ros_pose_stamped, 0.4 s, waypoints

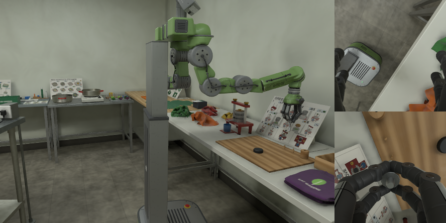R 614 -260 194, 0 0 -100, -99 12 0, 0, tips 19 -6 146, 18 6 146, -18 7 145, -18 -5 146. L 5 618 201, 0 0 -100, 81 59 0, 126, tips 18 74 147, 18 -74 147, -18 -74 147, -18 74 147. Base. Camera -349 -1427 530, 20 95 -22, 98 -21 1
right_pose: {position: {x: 0.6143, y: -0.2601, z: 0.1936}, orientation: {x: 0.662, y: -0.749, z: 0.000, w: 0.000}}
right_gripper: {position: 0.0000}
right_thumb: {thumb_x: 0.0187, thumb_y: -0.0057, thumb_z: 0.1456}
right_index: {index_x: 0.0184, index_y: 0.0056, index_z: 0.1462}
right_middle: {middle_x: -0.0184, middle_y: 0.0065, middle_z: 0.1451}
right_ring: {ring_x: -0.0184, ring_y: -0.0051, ring_z: 0.1459}
left_pose: {position: {x: 0.0051, y: 0.6180, z: 0.2007}, orientation: {x: -0.451, y: -0.892, z: 0.000, w: 0.001}}
left_gripper: {position: 0.1261}
left_thumb: {thumb_x: 0.0184, thumb_y: 0.0740, thumb_z: 0.1466}
left_index: {index_x: 0.0184, index_y: -0.0741, index_z: 0.1465}
left_middle: {middle_x: -0.0184, middle_y: -0.0741, middle_z: 0.1465}
left_ring: {ring_x: -0.0184, ring_y: 0.0741, ring_z: 0.1465}
base: {forward: 0.0000, left: 0.0000, turn_left: 0.000}

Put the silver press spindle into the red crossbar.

right_pose: {position: {x: 0.5954, y: -0.1436, z: 0.2330}, orientation: {x: 0.870, y: -0.494, z: -0.001, w: 0.002}}
right_thumb: {thumb_x: 0.0180, thumb_y: 0.0062, thumb_z: 0.1396}
right_index: {index_x: 0.0184, index_y: -0.0139, index_z: 0.1361}
right_middle: {middle_x: -0.0184, middle_y: -0.0101, middle_z: 0.1363}
right_ring: {ring_x: -0.0184, ring_y: 0.0136, ring_z: 0.1360}
left_pose: {position: {x: 0.0050, y: 0.6180, z: 0.2007}, orientation: {x: -0.451, y: -0.892, z: 0.000, w: 0.000}}
